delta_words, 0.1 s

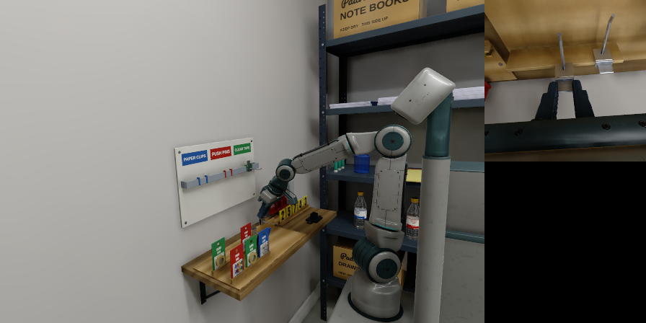R 62 381 1027, -41 85 33, -62 0 -78, 19. Camera 470, -1 15 99, 100 5 0

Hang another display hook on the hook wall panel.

R left 10 up 46 near 11 close 5
